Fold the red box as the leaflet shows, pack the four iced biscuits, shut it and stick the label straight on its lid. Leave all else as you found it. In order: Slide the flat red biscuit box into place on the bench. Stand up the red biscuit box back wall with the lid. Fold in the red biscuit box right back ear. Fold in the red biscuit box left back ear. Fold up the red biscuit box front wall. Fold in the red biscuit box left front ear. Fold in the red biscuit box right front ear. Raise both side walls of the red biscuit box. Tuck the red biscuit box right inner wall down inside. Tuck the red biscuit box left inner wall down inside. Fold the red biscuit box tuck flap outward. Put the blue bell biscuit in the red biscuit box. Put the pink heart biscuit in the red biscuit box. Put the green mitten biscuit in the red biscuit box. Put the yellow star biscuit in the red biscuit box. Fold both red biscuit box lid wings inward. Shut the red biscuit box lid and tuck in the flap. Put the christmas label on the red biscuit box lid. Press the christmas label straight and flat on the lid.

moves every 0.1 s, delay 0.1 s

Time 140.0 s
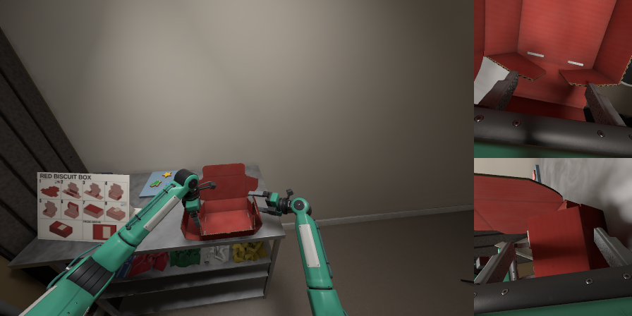C531 R517643386417532546538593504110e564656274 L457650371510599503516502401082e399622297

R484507498500499498500 L508515497499497500500
R494519499501499491462e499500499 L510513497499498500481
R496521499502500486500 L509514496497498500500
R494517498501500484491 L507513497
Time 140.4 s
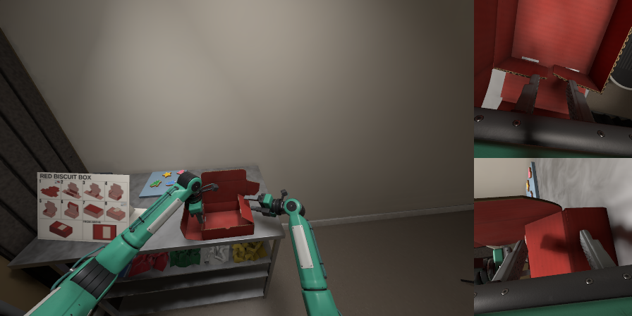C531 R512647386420538547545589505072e561656274 L459653371510600502519500402036e400624297

R494516499500499483500
R493514499501499482492 L505513498500499500500
R495509499501499482500
R495510499501499483492 L503512498501499500509
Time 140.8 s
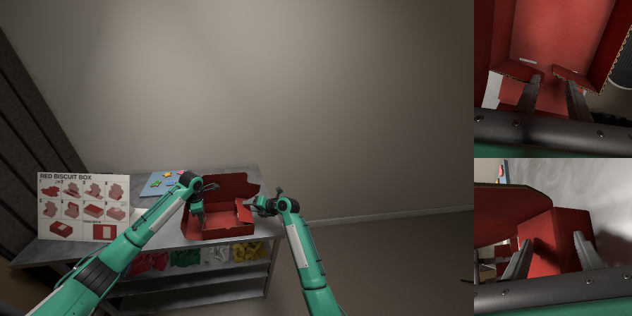C531 R512652386434557548568573508057e564656275 L460653371510600500520498402035e402624298

R497511499501500483500
R497511499501499483490
R499511500501499482500
R499512500501500482490
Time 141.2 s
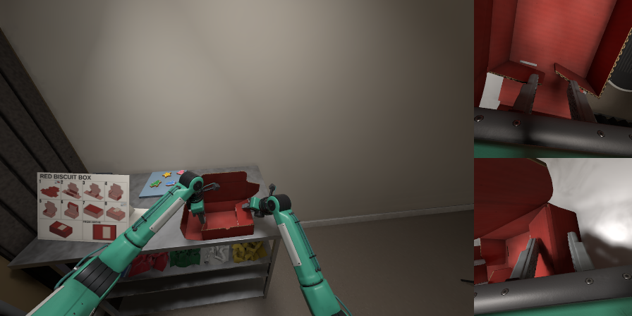C531 R511656386451572550585552509041e565654279 L461653371510599501521499402041e402624298

R501512500501500482500
R501512500501499482490
R503511500501499482487
R503510500501500482490
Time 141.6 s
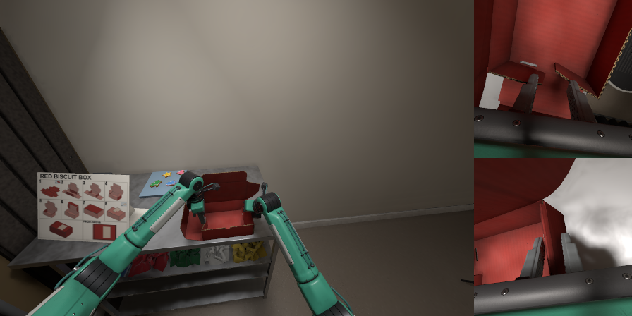C531 R513659386473581552596525511021e567652283 L461653371511599502522500402041e402624298

R504510500503500482490
R505510500504500484491
R504509500502500490500
hold
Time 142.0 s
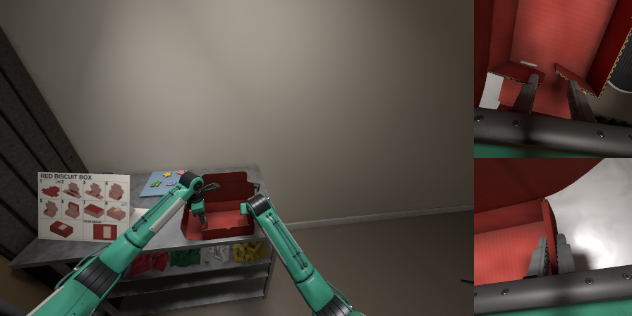C531 R514660386492581558599501511012e567651286 L461653371511599502522500402041e402624298

hold
R503508500499501499496
L498513497499501501500
hold
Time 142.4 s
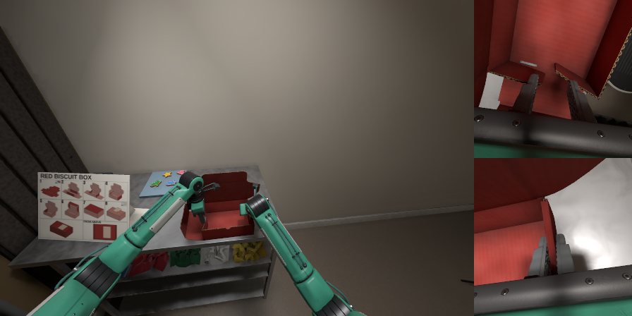C531 R514660386493581558599501511010e567651286 L461653371511599502522500402041e402624298

hold
R502507500
hold
hold
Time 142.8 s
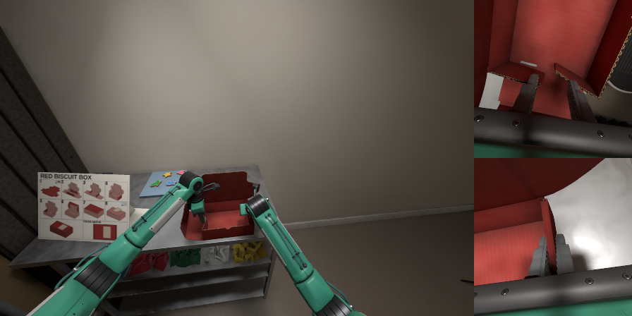C531 R514660386493581558599500511009e567651286 L461653371511599502522500402041e402624298

hold
hold
hold
L499513497
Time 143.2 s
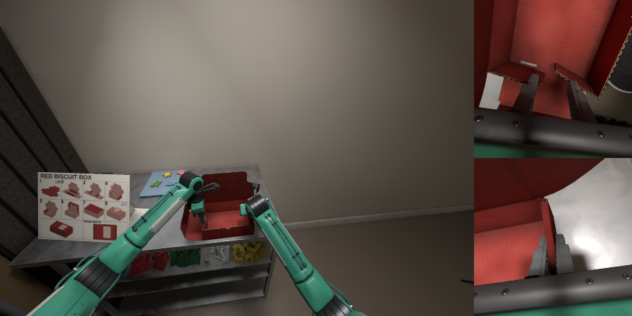C531 R514660386493581558599500511009e567651286 L461653371511599502522500402041e402624298

hold
hold
R502513500
R502518500
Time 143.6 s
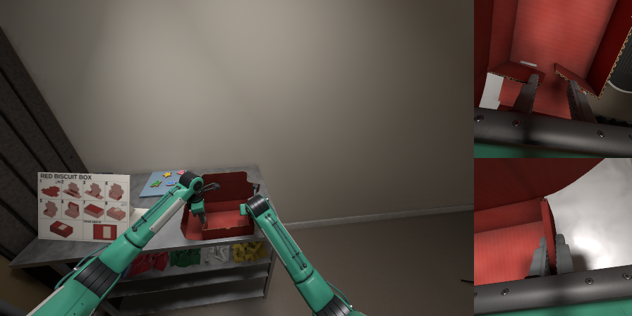C531 R514661386493581558599500511009e567651286 L461653371511599502521500402041e402624298

R502522500
R502523500
R502524500
R502524500497501499503
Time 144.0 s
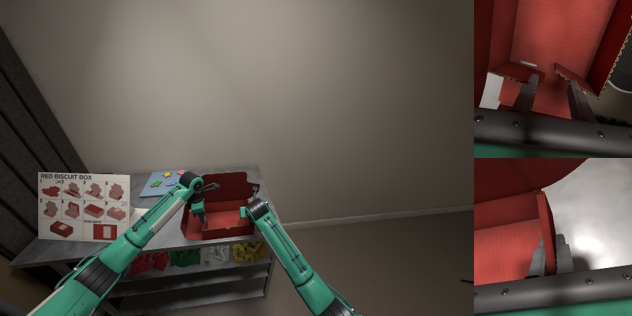C531 R514665387493581559599500511010e568652285 L461653371511599502521500402041e402624298

R502523500
R502519501500500500496
hold
R500501501500500500500 L500501501500500500500
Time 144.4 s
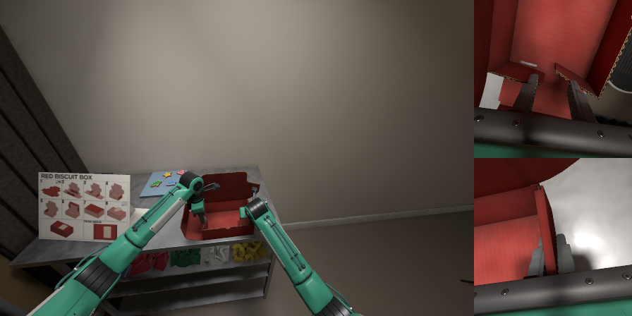C531 R514667386494583555599500511010e567652286 L461653372511599502521500402041e402624299

hold
R500500502
hold
hold
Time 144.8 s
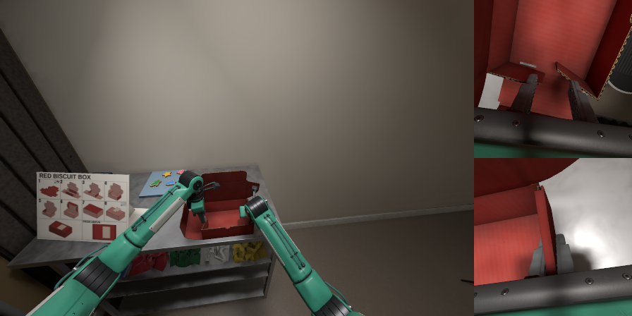C531 R514666385493584554599500512010e567651284 L461652371511599503522500402044e402624297

R502506499503501500497
R503511499504501500500
R504516498504501500506
R505519498505502500500
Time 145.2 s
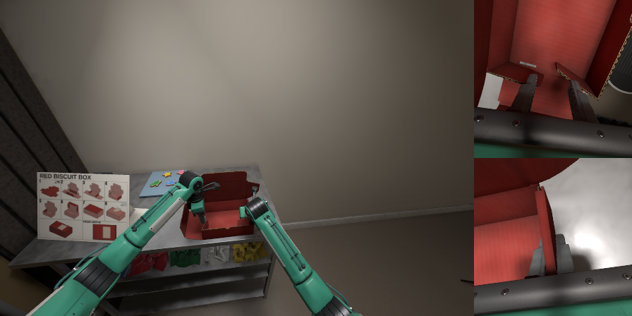C531 R514666386493583555599500512010e567651284 L461652371511599503522500402044e402624297

R505520498
hold
hold
hold
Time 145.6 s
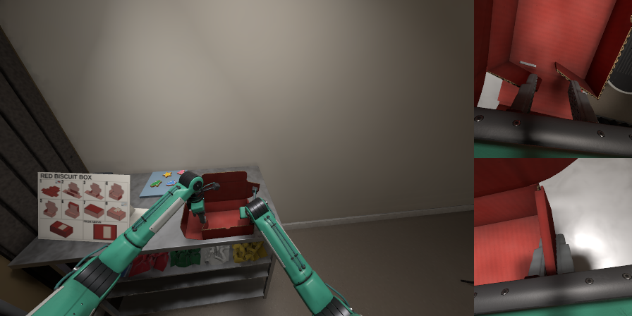C531 R514667386493583556599500511010e568652284 L461652371512599503522500402044e403624297

hold
hold
R505513498 L500482499502498500496
R505507498 L500464499504494499484e487484507
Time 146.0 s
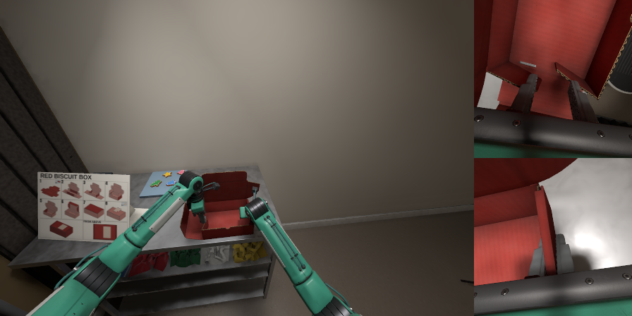C531 R514666386493583556599500511010e567652284 L461652371512599503522500402043e403624297

R504506498 L501464501507490498500e485484505
L503475503510488497489
L503481504511487497500
L503481505511486497492
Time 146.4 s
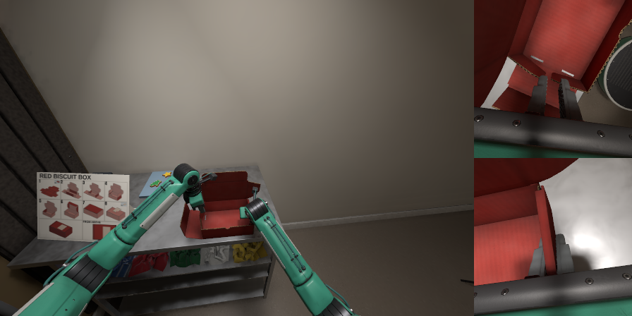C531 R515666385494582557600500510010e567652283 L462638372513598517537511408017e398620298

L503482507510485497500
L502484508510485496492
L503486511510486496500
R503507499 L503487513510486495500
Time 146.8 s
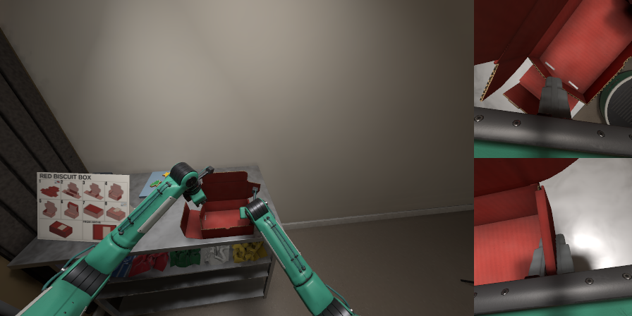C531 R515666385494582556600500510010e567652283 L462632375513594533556520419000e397622296

L504490517509486494500
L503493521508486493500
L503493523508485493500
L504494524508486493500
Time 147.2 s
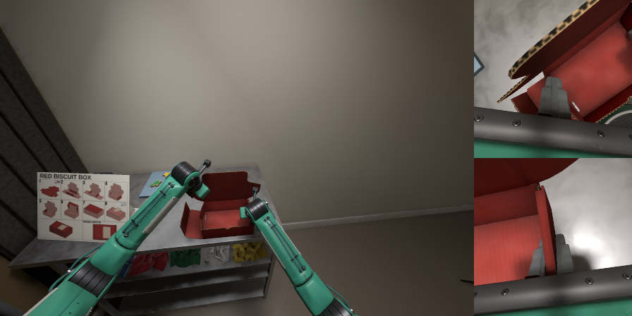C531 R515666385494582556600500510010e567652283 L463627384512586549576524439000e401623296

L503496526508487493500
L501498528507488494500
L499501530504493496500
L498504527
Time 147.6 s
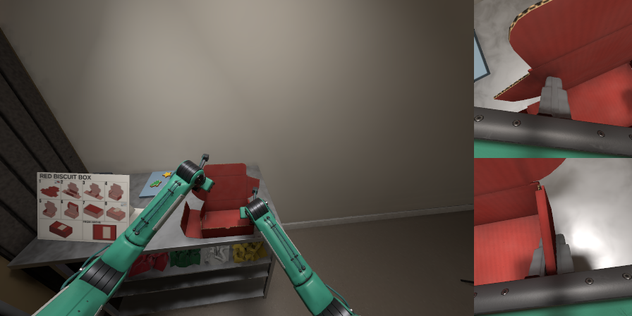C531 R515666385495583556600500509010e567652283 L464626394510580559587521456000e406625298

L499501510
L500497490501500500514
L499494471500499498508
L496495458499497495520
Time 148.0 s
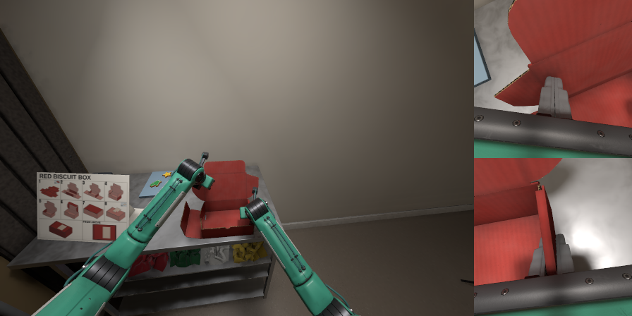C531 R515666385495583556600500509010e567652283 L464626399510579560588521458000e408624299

L489498457499495490500
L482502461498494486516
L478503464497493484500
L478502466498493483513
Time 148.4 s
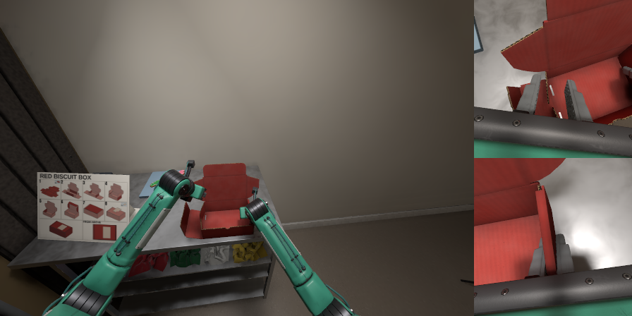C531 R515666385494582556600500510010e567652283 L458625380519578559593504465034e401632287

L480503469498493484500
L482504475497493484512
L484504483496493484500
L486504489496493485513
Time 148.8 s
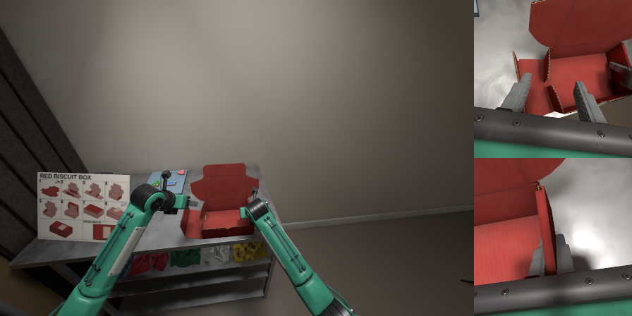C531 R515666386494582557600500510010e568652283 L449627368532574559595479476059e395641272

L488504493496493485500
L488505497496493484511
L489505500496493485500
L490505502496493485512
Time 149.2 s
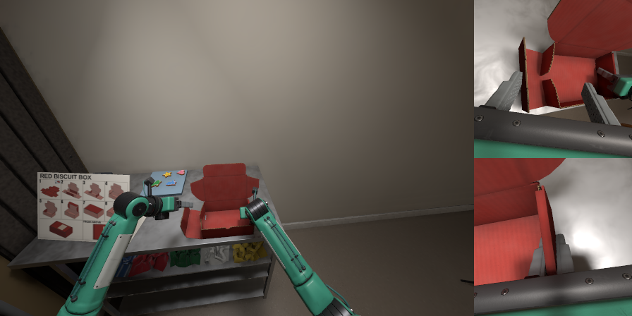C531 R515666386494582556600500510010e568652283 L443629366543569559589455487083e395645263

L491506503496493485500
L491506504496493485510
L491508505496493484500
L492510507497494484505
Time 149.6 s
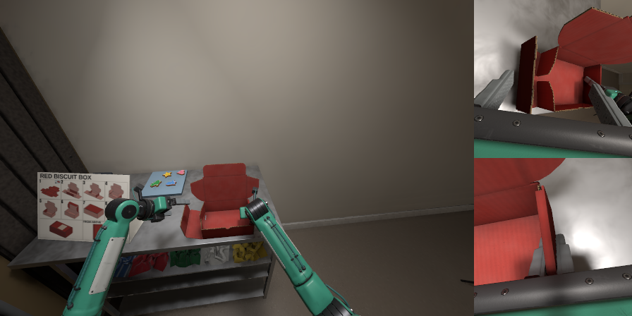C531 R515666386494582556600500510010e568652283 L438631367551562559578438498105e399649258

L493517510498495484500
L493524513499497484500
L495531516500498483500
L497535518501499483500
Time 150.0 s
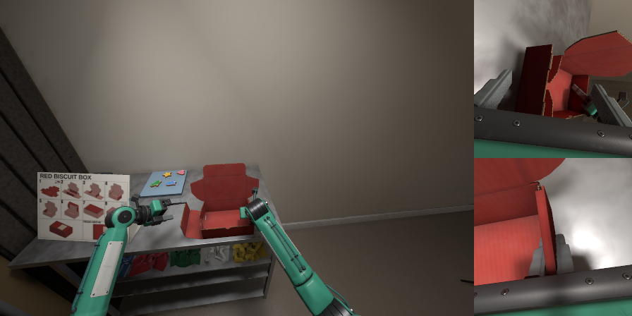C531 R515666386494582556600500510010e568652283 L435639372561550561560420506110e404652255

L506531517502500486500
L513523514502500491500
L511512508501499496500
hold
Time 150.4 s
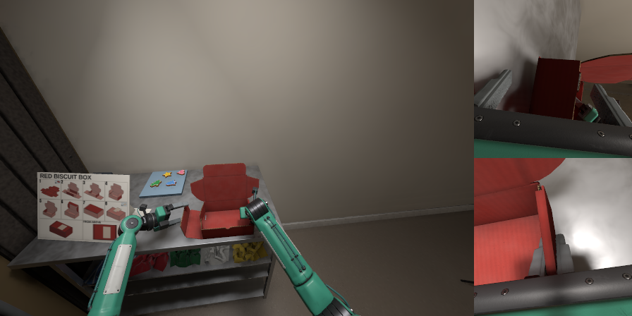C531 R515666385494583556600500510010e568652283 L437653380570534562541409504110e412654255

L501500499500500500500
hold
hold
hold
hold
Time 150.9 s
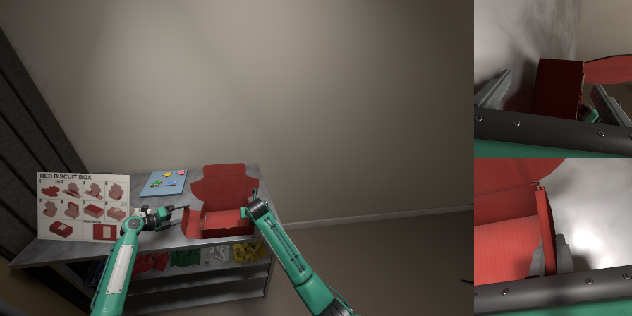C531 R515666386494582556600500510010e568652283 L437654380570534563540409504110e413655256

L501499500
hold
hold
L501499500
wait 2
L515499503500501500500e510501506
L528496506
L530489506500501500500
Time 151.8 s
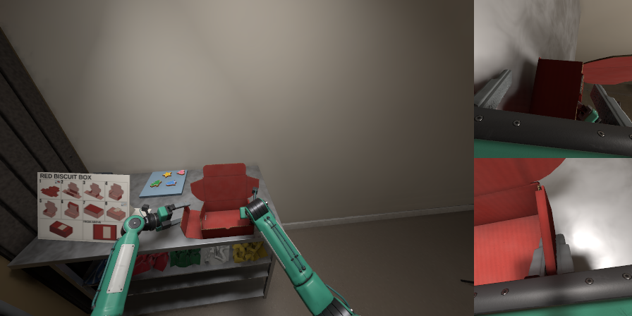C531 R515666386494582556599500510010e568652284 L440653381571534562540409504110e415655257

L526483503
L524479502500500499500
L524477502500500497500
L529481502501501495500
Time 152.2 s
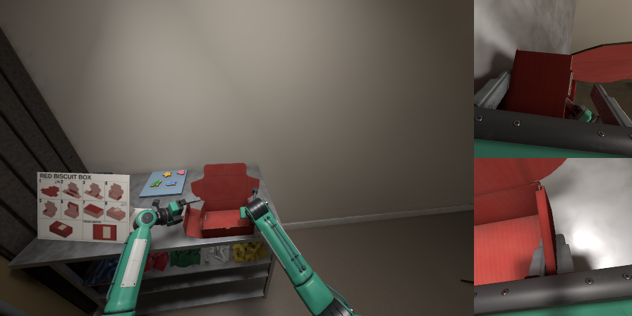C531 R515666386494582556599501510010e568652283 L451647383571534562540408504110e420655260

R500508499503501497504 L533489501501501494474
L526505500500501500500
L513518500499501507469
R497507499503500498500 L511518499499502510500
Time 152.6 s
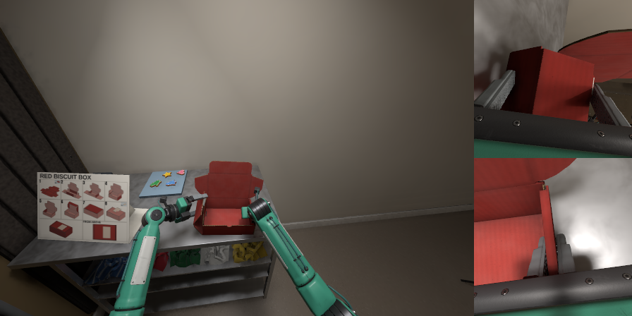C531 R516666386492582556599502510012e568652283 L459643384571532562539408504102e423655261

L512513499498501512490
L513509499498501513490
L510508500499501513490
R498507499 L507508500499501514490
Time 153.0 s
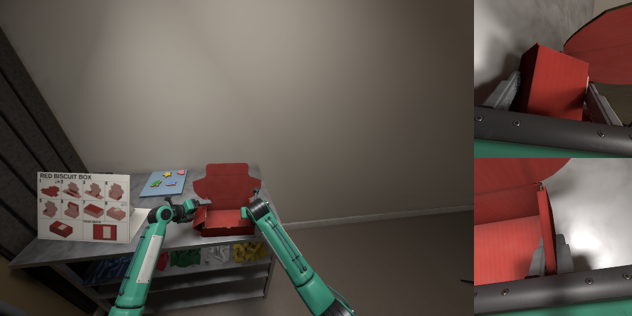C531 R516666386495582557600500509010e568652283 L461651384559552561562422507086e421654263

L507508499498501514490
L505508499498501515490
R499507499503498501506 L505508500498501515490e503496510
L503509500498501516490
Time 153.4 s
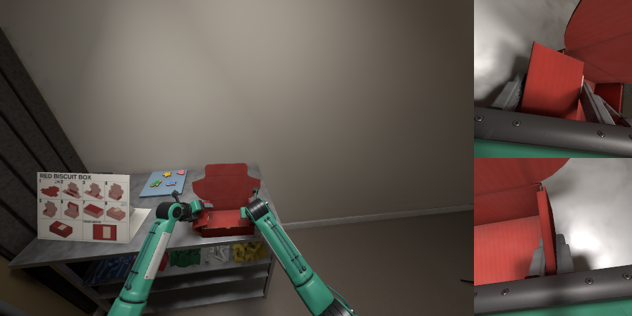C531 R516666386496582557600499509010e568652283 L461655384544568559580441508072e419652267

L501509499499501516490
L498509499499500517490
L495512499497500518490
L490513499497500519490
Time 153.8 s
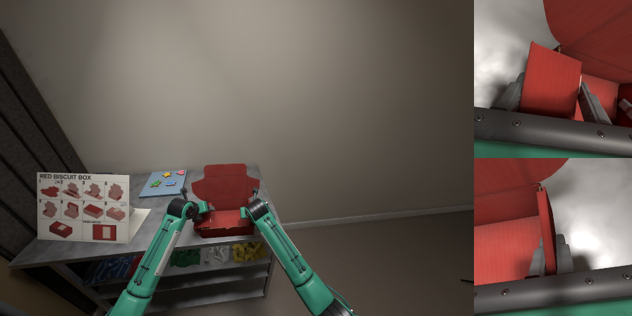C531 R515666386495582557600500509010e567652283 L462657384525577558593463508067e419650271

L486514499497499520500
L483515499497499522500
L484513500499498522490
R502508500502499500500 L486511500499498515490
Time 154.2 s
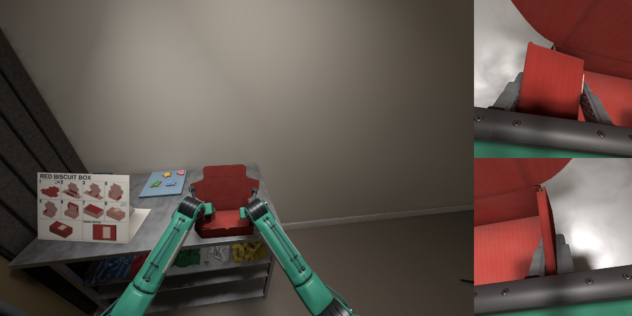C531 R514666386495582557600500509010e566652284 L461659384507582558599487507071e419648275

L489509500499498507490
L491507500499498503490
L497504500499498502490
L497504500499498502490
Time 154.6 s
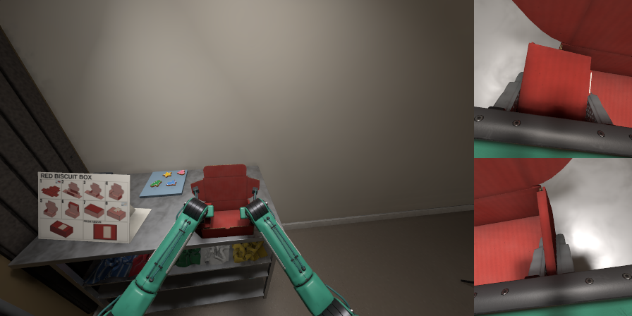C531 R515666386495582557600500509010e567652284 L459661384497581558600498508070e418648275

L497504500499499501490
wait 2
L500503500498499501500
L503502501
L505500501498499500500
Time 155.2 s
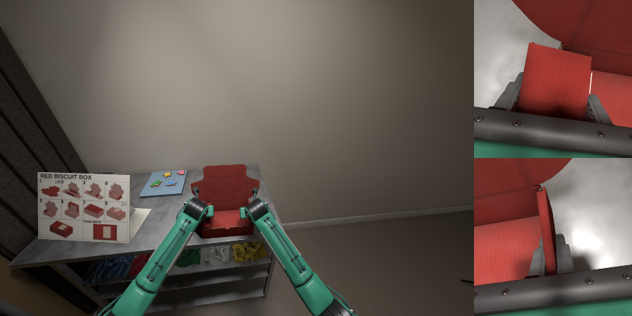C531 R515666386495582557600500510010e567652284 L459661384496582557600499508069e419647276

L506500501498499498515
L506499501498499498500
L506498501498499498527
L506497501499500498500
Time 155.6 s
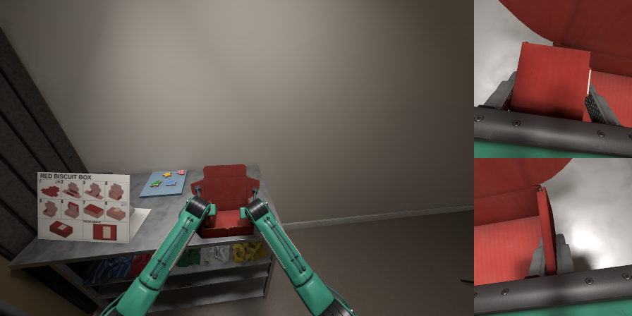C531 R515666386495582557600500510010e567652283 L462660384497583556600497509095e421647277

L505496500499500496503
L503492500500500490500
L502488500501500484500
L500487499502500482500
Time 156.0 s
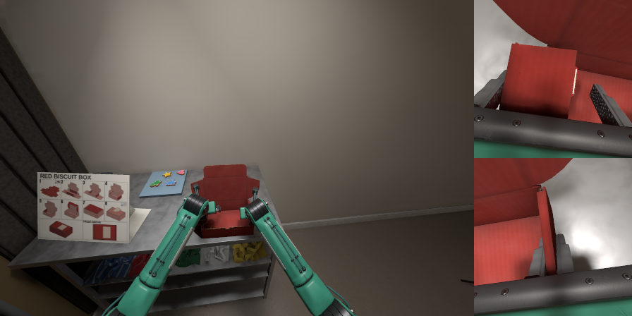C531 R515666385494582557600500510010e567652283 L463658384507583555599486509108e422647277

L499487499502500481500
L498488499502500481500
L498488500502500481500
L497489500502500481500
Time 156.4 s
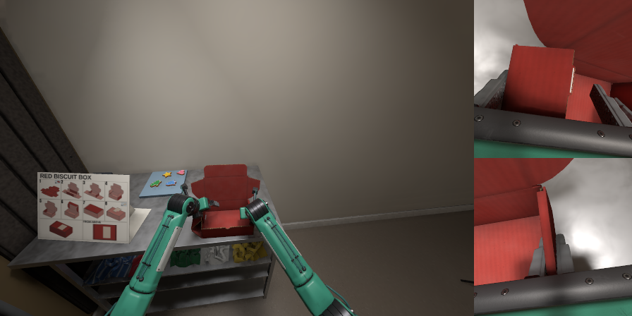C531 R515666386494582557600500510010e568652283 L463652384530576558590458508108e421650272

L497489500502500482500
L496489499502500482500
L496490499502500481500
L496490499502500481500
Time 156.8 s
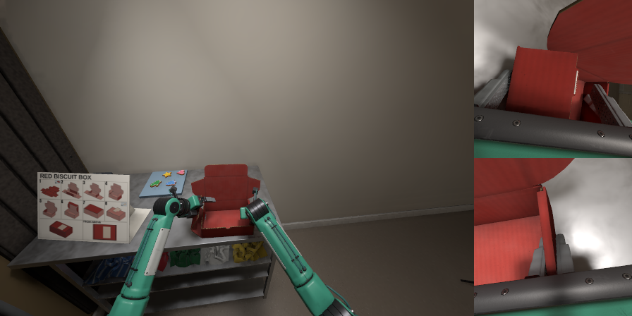C531 R515666385494582557599500510010e568652283 L461648384548565559577437507109e421652268

L496491499501500482500
L495491499501500481500
L497492500502500481497
L505494500502500481507
